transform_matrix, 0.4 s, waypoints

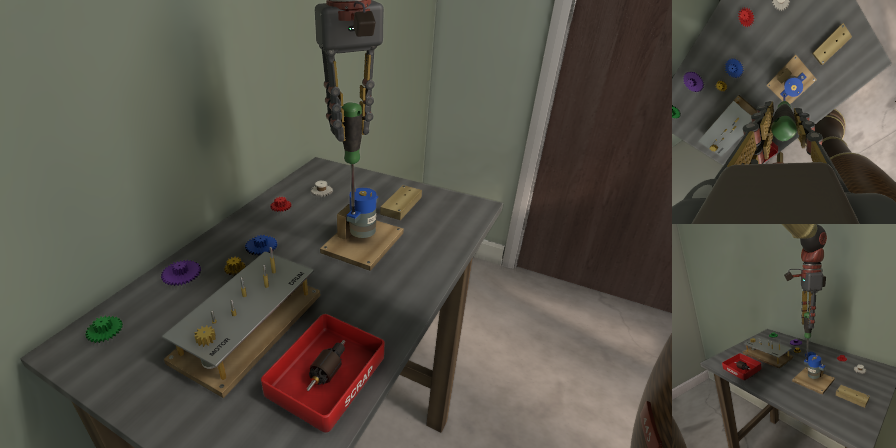R 639 -296 260, 0 0 -100, -84 -54 0, 32. Camera 440 419 550, 26 -80 -55, -96 -29 -3
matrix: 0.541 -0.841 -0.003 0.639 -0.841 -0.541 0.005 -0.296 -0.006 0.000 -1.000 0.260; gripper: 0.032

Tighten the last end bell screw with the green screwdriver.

matrix: -0.318 -0.948 0.004 0.636 -0.948 0.318 0.000 -0.297 -0.001 -0.004 -1.000 0.258; gripper: 0.000
